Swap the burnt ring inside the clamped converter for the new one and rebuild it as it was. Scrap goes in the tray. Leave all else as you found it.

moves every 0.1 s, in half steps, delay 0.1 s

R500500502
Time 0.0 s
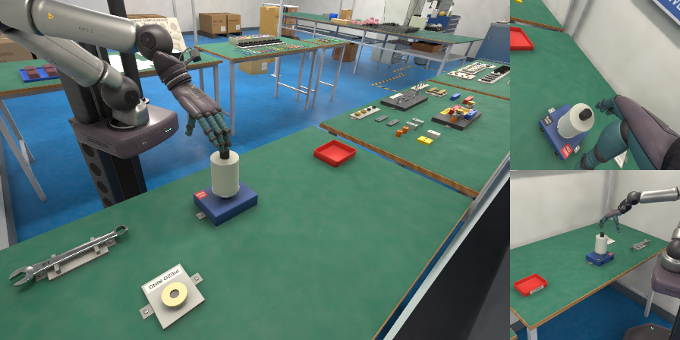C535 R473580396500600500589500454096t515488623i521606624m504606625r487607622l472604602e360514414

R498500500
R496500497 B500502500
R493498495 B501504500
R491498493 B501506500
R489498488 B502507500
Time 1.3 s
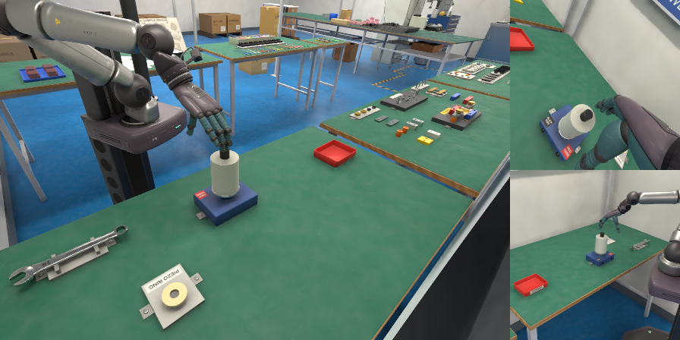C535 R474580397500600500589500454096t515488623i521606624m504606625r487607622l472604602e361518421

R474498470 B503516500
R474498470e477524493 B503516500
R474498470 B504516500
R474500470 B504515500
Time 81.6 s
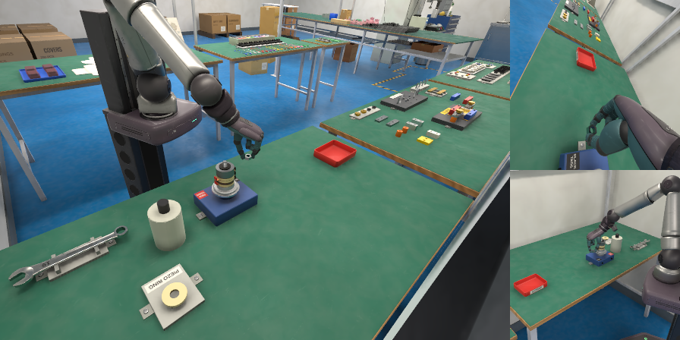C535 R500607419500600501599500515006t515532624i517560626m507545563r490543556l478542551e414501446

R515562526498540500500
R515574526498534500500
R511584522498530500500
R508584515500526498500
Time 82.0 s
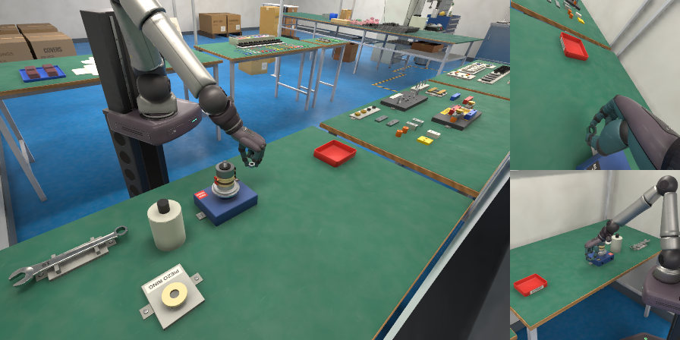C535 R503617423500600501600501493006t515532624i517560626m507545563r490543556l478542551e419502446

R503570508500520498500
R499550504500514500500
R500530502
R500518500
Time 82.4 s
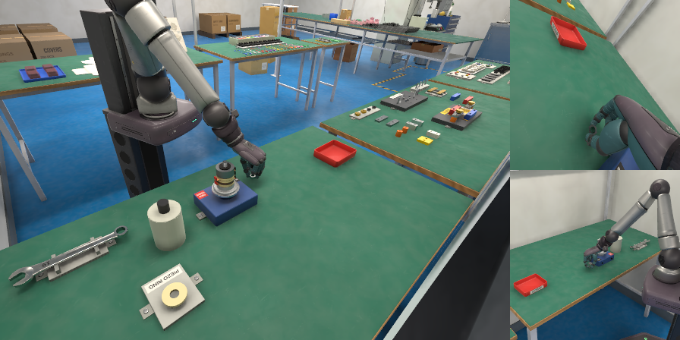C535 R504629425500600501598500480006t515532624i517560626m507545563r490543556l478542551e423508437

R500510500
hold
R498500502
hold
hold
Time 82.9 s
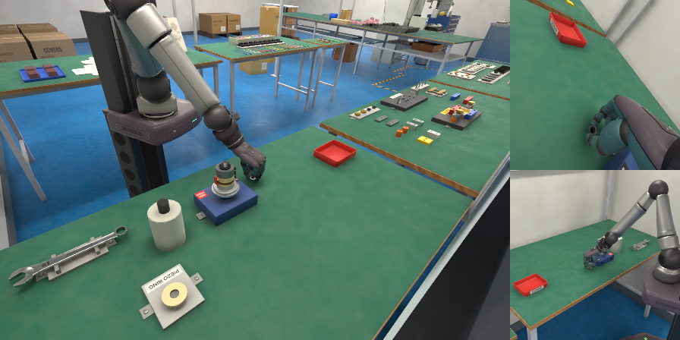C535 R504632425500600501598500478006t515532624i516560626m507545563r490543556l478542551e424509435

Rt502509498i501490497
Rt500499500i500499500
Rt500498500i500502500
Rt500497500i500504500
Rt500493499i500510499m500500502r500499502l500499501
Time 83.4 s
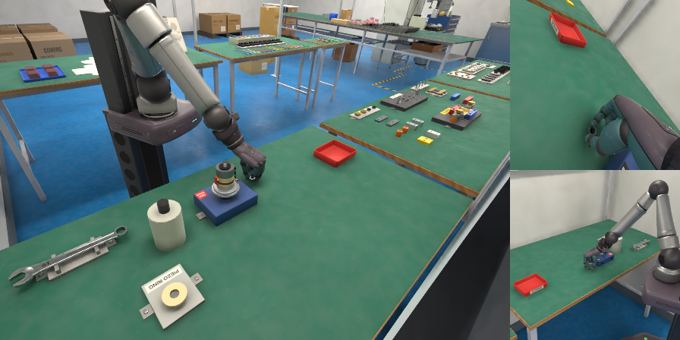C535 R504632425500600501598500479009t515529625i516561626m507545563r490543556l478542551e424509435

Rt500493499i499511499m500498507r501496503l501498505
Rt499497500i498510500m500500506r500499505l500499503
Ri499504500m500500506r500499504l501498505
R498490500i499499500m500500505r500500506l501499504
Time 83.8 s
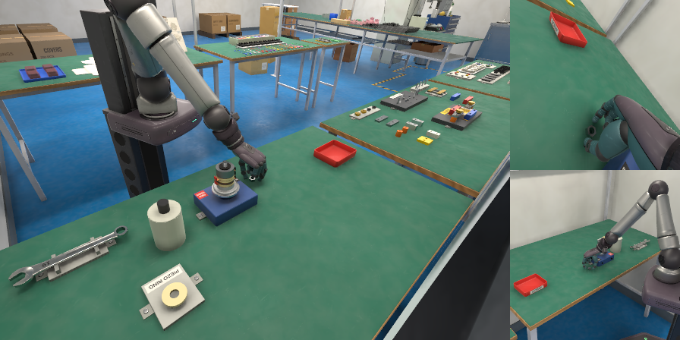C535 R504632425500600501598500479020t515523624i516571625m507544568r490540559l478540554e424509435

R498474500t500501500r500499505
R500456500i500497500m500499503r500500504
R500442502r500500502l500500501
R500442502l500500501
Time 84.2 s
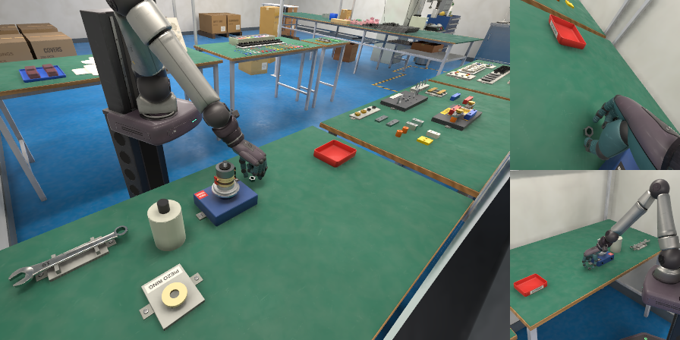C535 R504629425500600501598500479018t515524625i515571625m507544573r490540565l479539558e424507438

R498454502
R498472500
hold
hold
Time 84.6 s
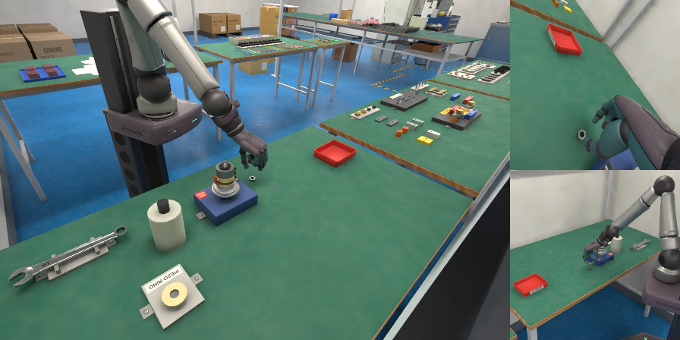C535 R504621425500600501598500479017t515524624i515569625m507543574r490540566l479539559e423502447

hold
R498498502
Rt500496501i500505502m499500505
Rt500485502i500516502m499503521
Rt500473501i503527501m498523542
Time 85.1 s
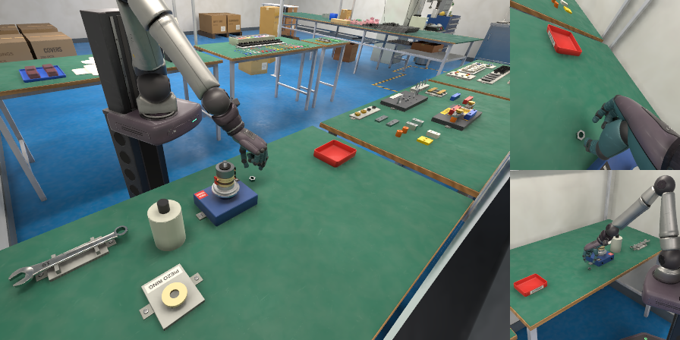C535 R504620425500600501598500479021t515522625i515573626m506543577r490540566l479539559e423501448

Rt500469498i506526499m499555545
Rt500478496i506520496m500554528
Ri506510497m502540508
Rm502518500
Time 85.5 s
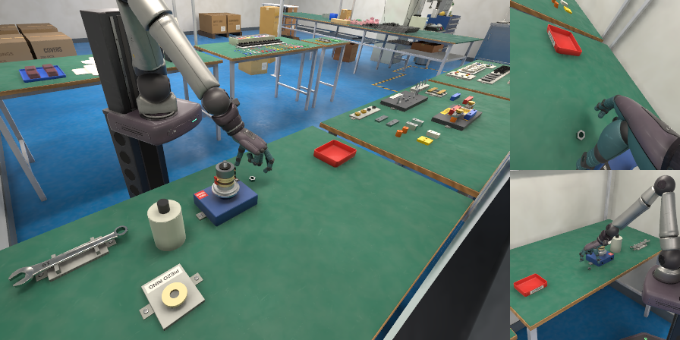C535 R504620425500600501598500479088t515492624i520601626m505589626r490540566l479539559e423501448

hold
hold
R489488488500506500500t500503501i500497501m500498500
R480474473498516500500t500518502i500483502m500488500
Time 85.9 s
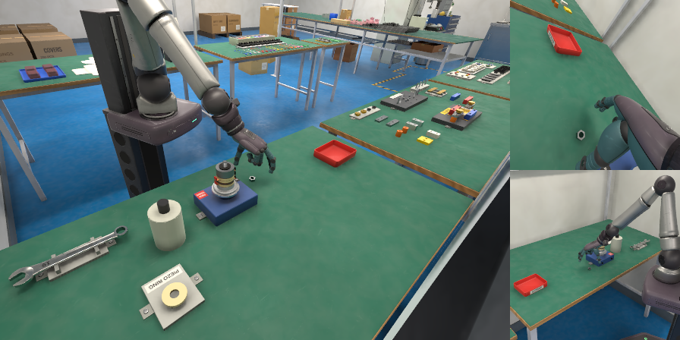C535 R504620425500600501598500478096t515488623i524605624m507607626r490540566l479539559e423501448

R466456453498528500500
R456442437498536498500i500488500m500489500
R450432426500542498500t500503500i500498500m500489500
R445426418500546500500t500503500i500497500m500495500
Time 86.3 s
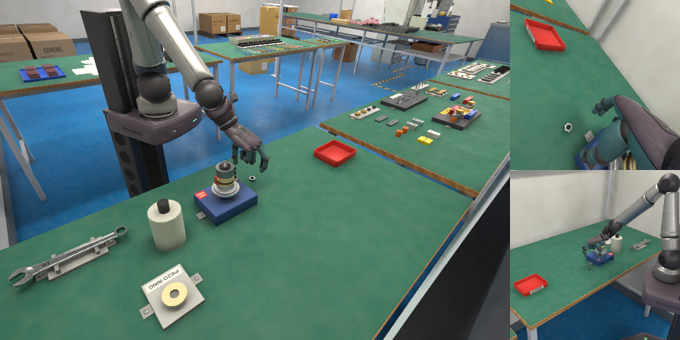C535 R500614418500600500594500466072t515505625i524589626m506595626r490540566l479539559e421498455

R443422417500548500500i500497500m500495500
R445424420500548500500m500497500
R449434428498544500500i500501500m500498500
R456450439498538502500t501507500i500498500m500496499r500500499l500500499
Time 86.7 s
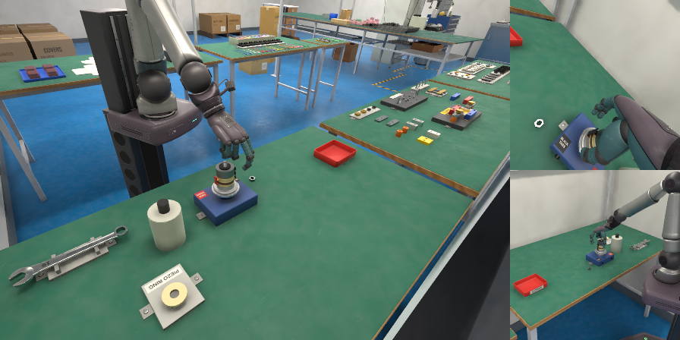C535 R489600403501600500579500439064t515508625i524586626m506586626r490540566l479539559e420494468

R468476455498530502500t500501500i500499500m500498500r499500500l501500500
R478500469500522500500t501507499i500495499m500495499r500500498l500500499
R488522482500514500500t500497499i500500499m500501500r500500501l500500501
R493534491500510500500t500497500i500501500
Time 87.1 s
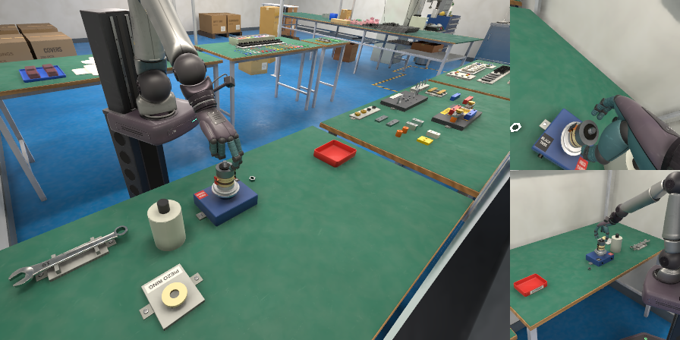C535 R484596395500600500567500426055t515513624i523583625m506583625r490540565l479539559e421493472

R496532497r500500501
R498524500
R498514502
hold
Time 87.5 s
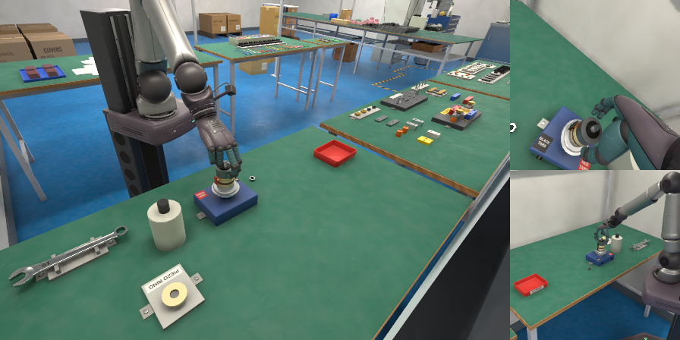C535 R484601394500600500565500424062t515508625i524585625m506585625r490540566l478539560e424494470

hold
hold
hold
Rt500511500i500489500m500489500
Rt500505500i500498500m500498500
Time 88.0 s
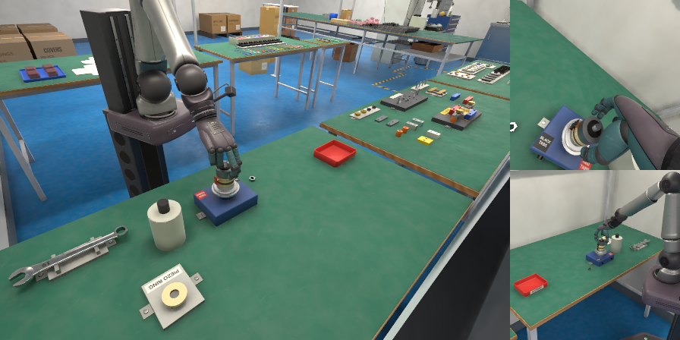C535 R484602394500600500565500424061t515509625i524585626m506585625r490540566l478539560e424494469

Ri500497500m500497500
Rt500503500i500495500m500496500
Ri500495500m500495500
Rt500504500i500495500m500495500
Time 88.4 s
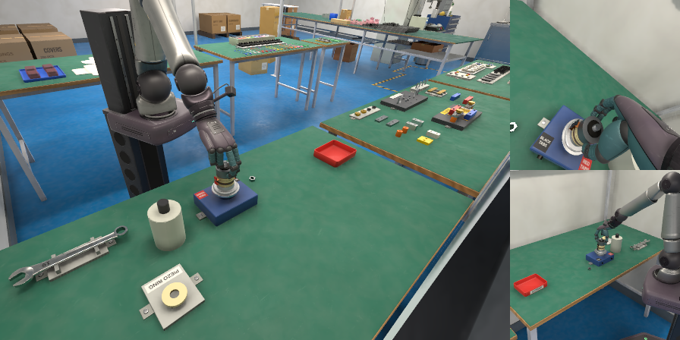C535 R484602394500600500565500424048t515515625i524577626m506578625r490540566l478539560e424494469

Rt500504499m500499499
Rt501512498i499494499m500496499r500500498l501500498
Rt501519496i499491498m500493498r500500497
Rt502520496i499490498m500492498r500500497l501500497
R498490500t502521496i499488498m500490498r500500497
R498478500t502520496r500500497l501500498
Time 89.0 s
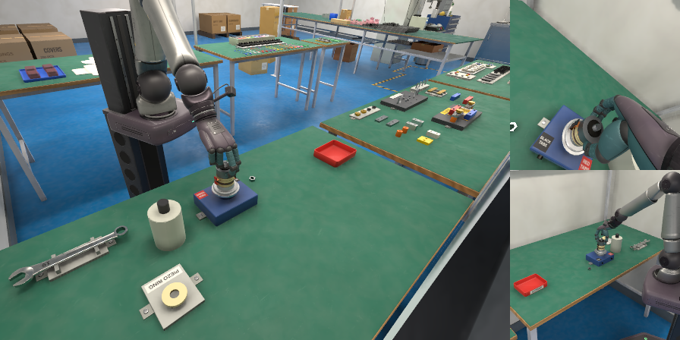C535 R484602395500600500565500424043t515518624i524576625m506575625r490540563l479539557e424494469

R498462500r500500497l501500498
R498450502t501519496i499489498r500500497l500500498
R498438502t501517497i499490498m499492498l500500498
R500432502t501516497i499491498m500493498r500501497l500500498
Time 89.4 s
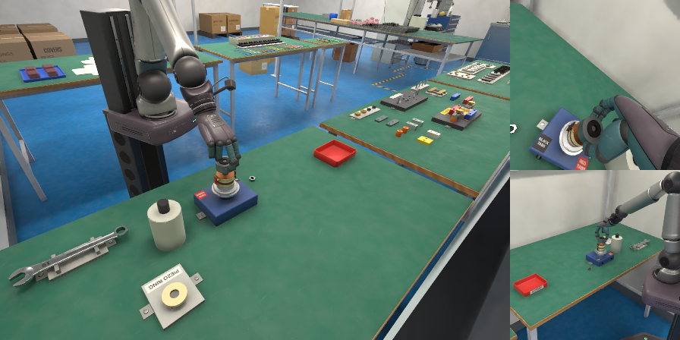C535 R484596394500600500565500424043t515518624i524575625m507575625r490540560l479539554e423493472

R506434503t501515498l500501498
R517446506t501514498i499492499m500494499l500501498
R535468513r500501498
R552498521l500501499
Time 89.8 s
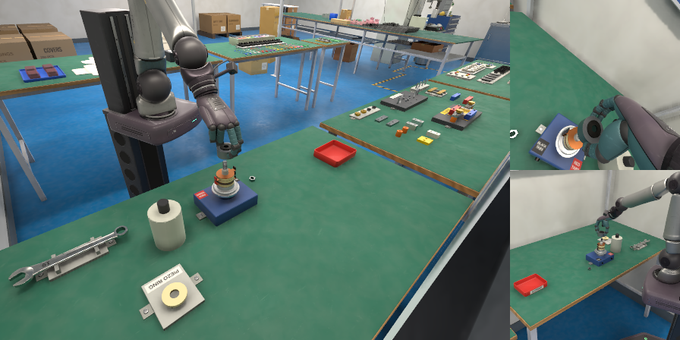C535 R485586395500600500565500424043t515517624i524575625m506575625r490541557l479540552e420492477

R569526526t501513498r499501499
R584548532t501512498i499493499m500495498r499502499l500501499
R594562535t501511499
R600572538i500494499m500496499
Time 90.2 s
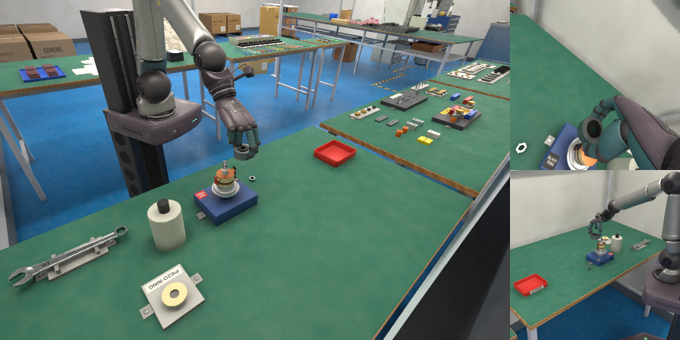C535 R498591399500600500565500424043t515517624i524575626m506575625r490542556l478542551e425493475

R594580537
R586588534t501513498i499493499m500495499
R571598528t500512498
R556608522t500511498i499494499m500495499
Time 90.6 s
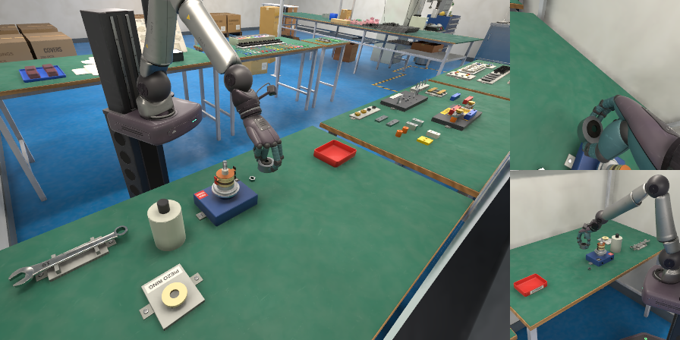C535 R514606405500600500565500424043t515517625i524575626m506575625r490543556l478542551e440498471

R536608515t500510498m500496499
R521596509
R509574505t501511499m500495499
R502552502t501514498i499492499m500494498
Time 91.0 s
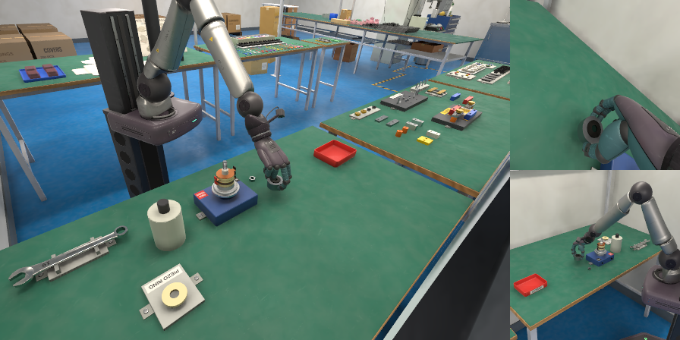C535 R521624408500600500565500424044t515517624i524575626m506575625r490543556l478542551e457506469

R498532502t501515498m500493498
R496520499m500494498
R496510499t501514498
R498504500t501512498i499493499m500495499
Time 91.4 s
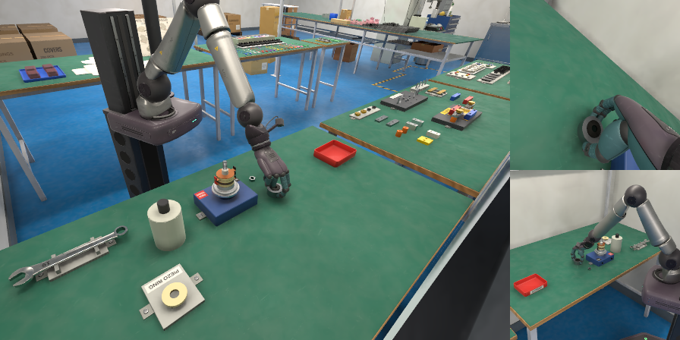C535 R521630408500600499565500424043t515517625i524575626m506575625r490543556l478542551e463510469

Rt500511498m500496499
Rt500510499i500494499
hold
Rt501511499
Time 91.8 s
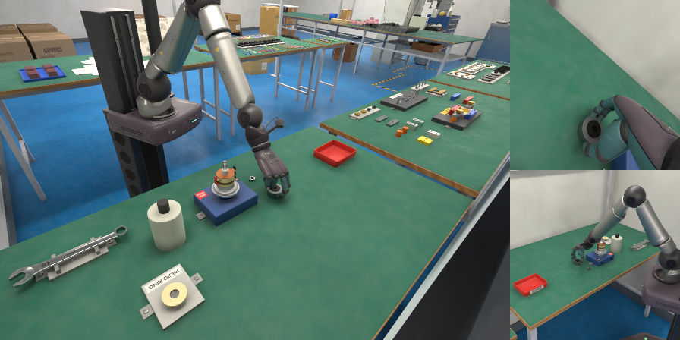C535 R521631408500600499565500424044t515517625i524575626m506575625r490543556l478542551e463510468

R498498500t501509499i499495499m500497499
Rt500503500i500499500m500499500
Rt500499500i500501500m500501500
Rt500497500i500503500m500503500
Rt500495500i500505500m500505500
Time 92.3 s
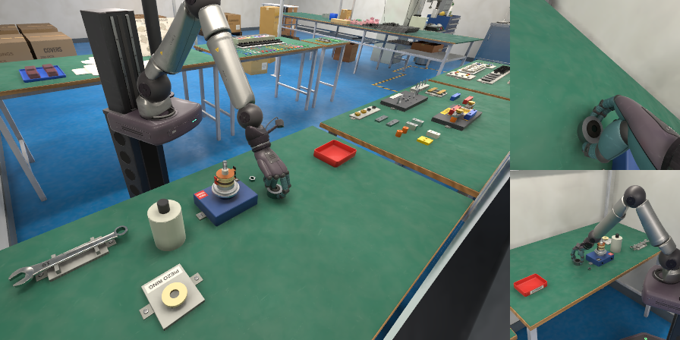C535 R521631408500600499565500424045t515516625i524576626m506576625r490543556l478542551e463510468

Rt500491500i500510500m500509500r500498504l500499504
Rt500494500i500507500r500499504l500499503
Rr500498507l501498506
R498496500l501499503
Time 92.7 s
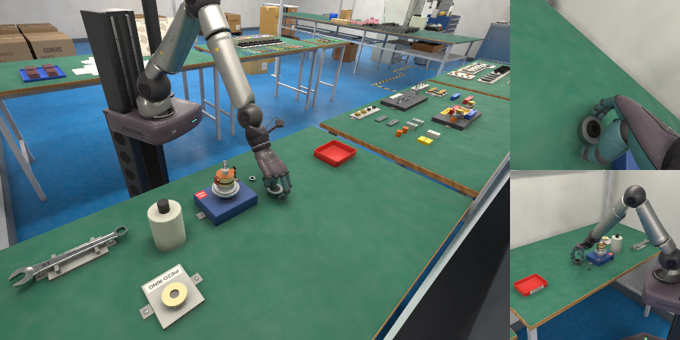C535 R521631408500600499565500424061t515508625i524585626m506584625r490541559l478541553e463510468

R498478500r500500504l500500503
R496454499r500500502l500500502
R488424496t500501500r500500502
R477404493
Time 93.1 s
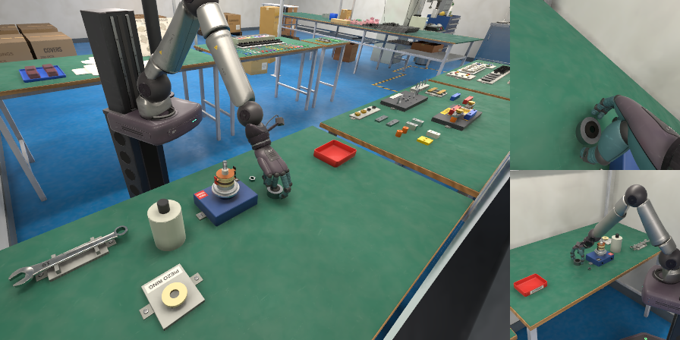C535 R521628408500600499565500424063t515508625i524585626m506585625r490541564l478540557e461509469

R456398486r500500502l501500501
R431402476
R408418467
R394432461
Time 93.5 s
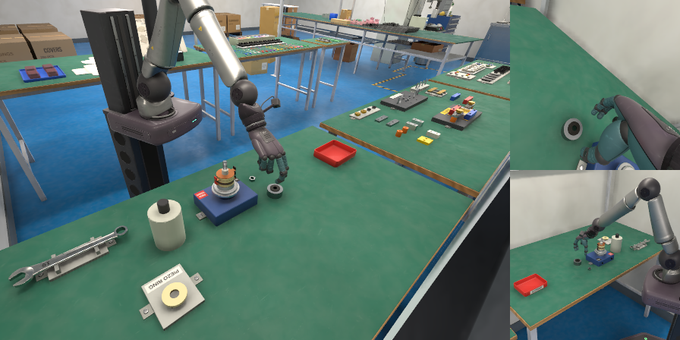C535 R515612406500600499565499424062t515508625i524585626m506585625r490541566l479540559e447500470

R388444460l500499501
R388450460
R400464464
R415482472
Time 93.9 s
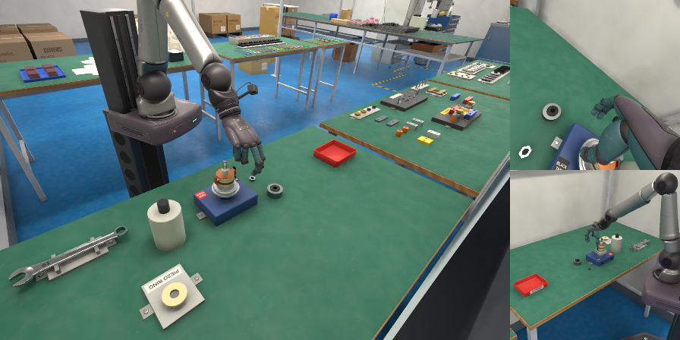C535 R497601399500600499565499424062t515508625i524585626m506585625r490541566l479539560e429495469

R438512479
R460536486
R479548491
R490546497
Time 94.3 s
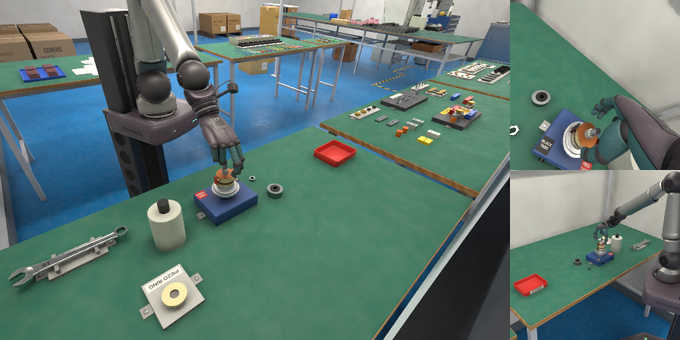C535 R485601395500600500565499424062t515508625i524585626m506585625r490541566l478539560e422494468

R496534499
R498524502
R498514502
hold
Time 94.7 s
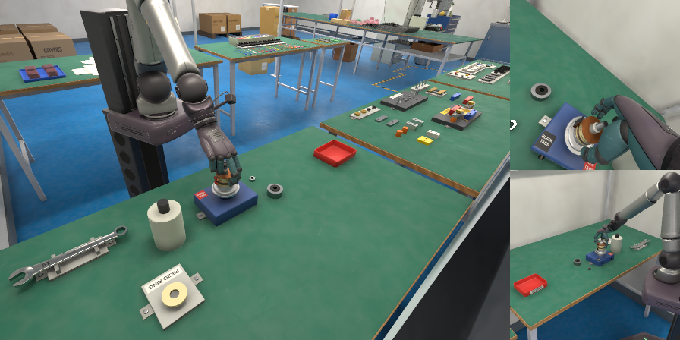C535 R484608394500600500565500424062t515508625i524585626m506585625r490541566l478539560e423495464

hold
hold
hold
Rt500510500i500489500m500489500
hold
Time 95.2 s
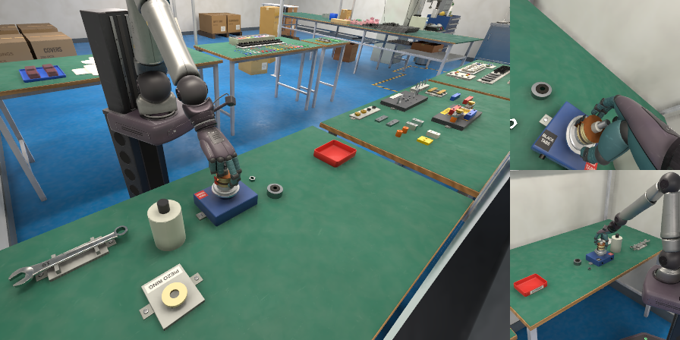C535 R484609395500600500565500424062t515508625i524585626m506585625r490541566l478539560e424495463

Rt500509500i500495500m500495500
Rt500503500i499497500m500497500
Rt500503499i499496499m500497499r500500499l500501499
Rt501509498i499492498m500494498r500500497l501501498
Rt501515497i499490498m500492498l501501497
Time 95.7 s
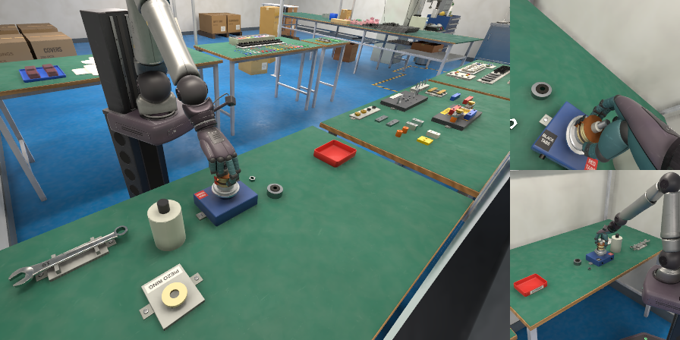C535 R484609395500600500565500424045t515516625i524576626m506576626r490541566l478539560e424495463

Ri499492499r500500497
R498490500t501516497i499491499m500493499r500500497l501500498
R498478500r500500497l500500498
R498462500r500500497l500500498
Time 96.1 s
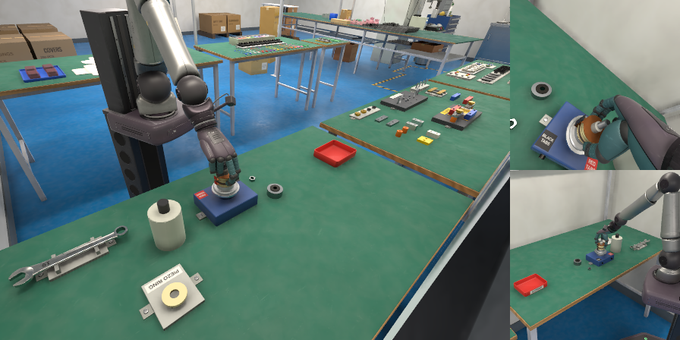C535 R484609395500600500565500424043t515517624i524575625m507575625r490541563l479540557e424495463

R498448502i499490498r500500497l500500498
R500438502
R500436502t501514498r500501497l500501498
R502434502
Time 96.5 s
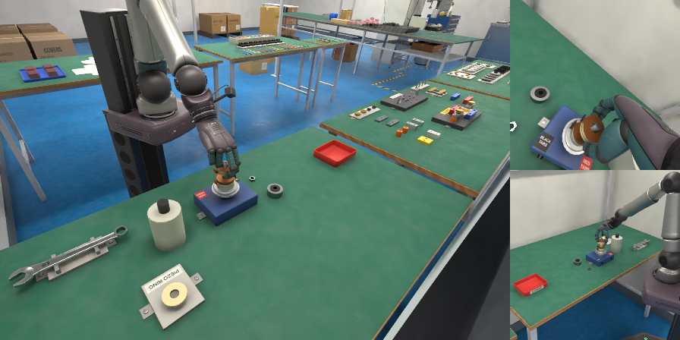C535 R484601395500600500565500424042t515517624i524575625m507574625r490540559l479540554e421494468

R504434503
R513442506t501514498i499492499m499494498r500501498l500501498
R527462512t501510499i500494500m500496499
R546492519r500501499
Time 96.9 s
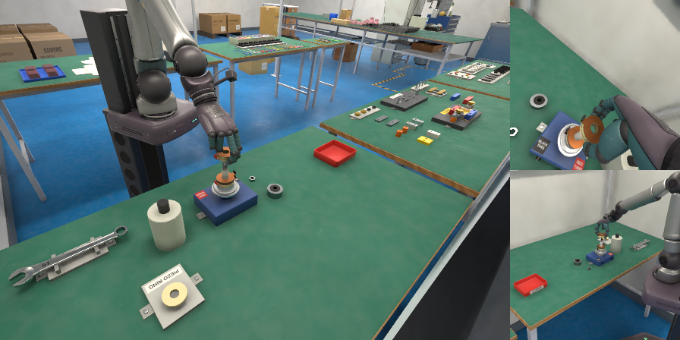C535 R485591395500600500565500424043t515517624i524575625m506574625r490541557l478541552e419492474

R567524526502498500500r500501499
R582550532t501509499i499495499m500497499
R594566535t501507499i499496499m500498499r499501500
R600574538t500505499i499497499r500500502l501500501
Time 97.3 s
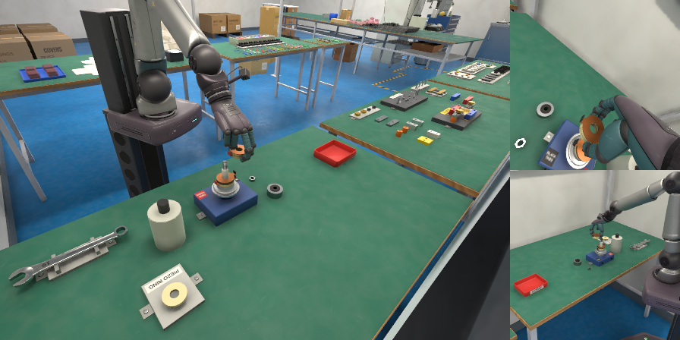C535 R495593399500600500565500424043t515516624i524575626m507574625r490543556l478542551e423493472

R601576540r500499503l501499502
R596580538t501510499i499494499m500496499
R582586534t501516498i499492499m499494499r499500500
R561586525t501517497l500501499
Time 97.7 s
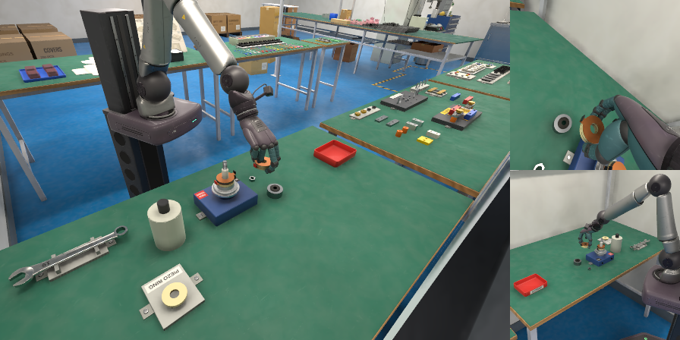C535 R512606405500600501565501424044t515516624i524575626m507574625r490542558l479541553e440498468

R536578517t501517497i499490498m500493498r500501498
R517560508t501512498i499492498m500494498
R506540503t501511499i499492499m500495499l500500499
R500524500t500510499
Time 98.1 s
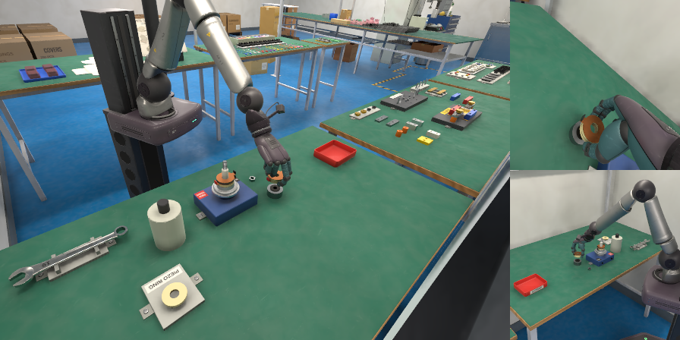C535 R521620408500600500565501424042t515517624i524575625m506574625r490543557l478542552e454505468

Rt501513498m500495499
Rt500509499i500494499m500496499r500501499
Rt500507499i500495499m500498499
Rt500506499i500496499r500500501l501500501
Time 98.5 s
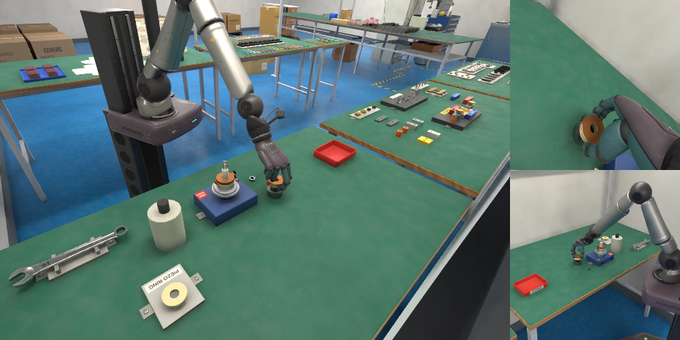C535 R521623408500600500565500424043t515516624i524575626m506574625r490543556l478542551e457506468

Rr500499502l501499502
Rt501510499i499495499m500497499
Rt501515498i499493499m500495499
R498498500t502518497i499491498m500493498r500500499l500501499
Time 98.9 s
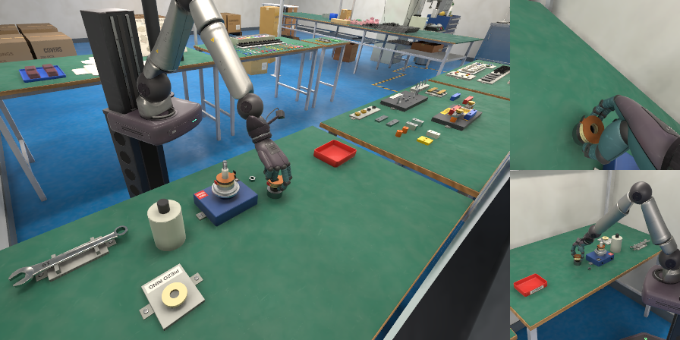C535 R521623408500600500565500424044t514516624i524574625m506574625r490543557l479541552e457506468

R496506497500500498500
R497514495501500496500t501512498i499492499m500495499r499501498
R497518495
R499516496501500496500l500500499
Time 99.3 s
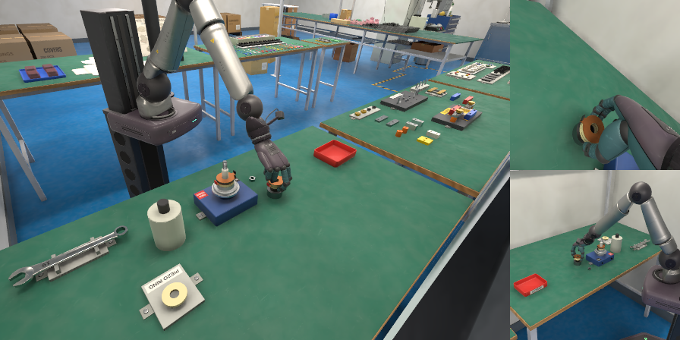C535 R521624408501600500565500424042t515517624i524575625m506574625r490543557l478542552e457507467

R498512498
R498510500
Rt501511499i499493499
Rm500496499
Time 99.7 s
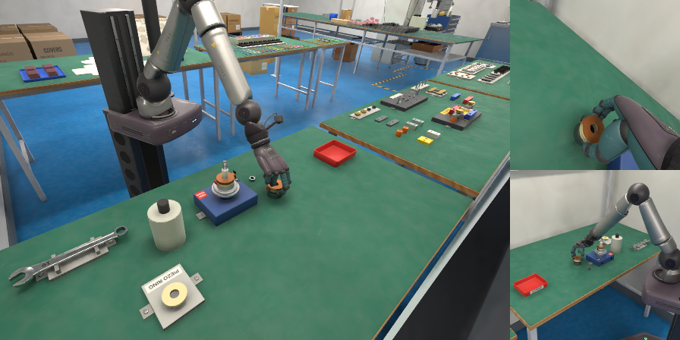C535 R521627407502600501565499424043t515517624i524574626m506574625r489543556l478542551e459508466

Rt501510499
Ri499494499
Rt501509499m500497499
hold
Rt501508499i499495499l501500501
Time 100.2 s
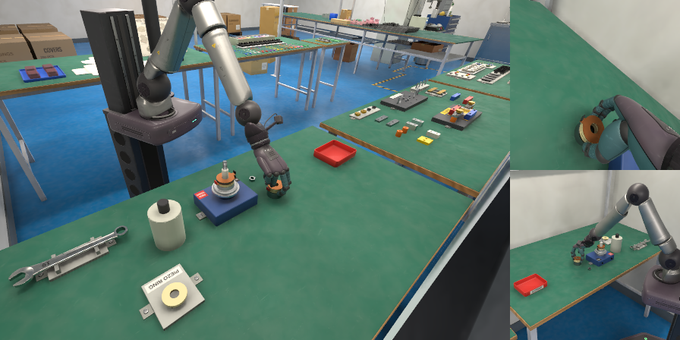C535 R521628408502600501565499424043t515516624i524575626m506574625r489543556l478542551e459508466

Rt500506500i500496500m500498500
Rt500502500i500499500m500499500l500500501
Rt500499500i500501500m500501500l500500499
R498500500t500497500i500503500m500503500
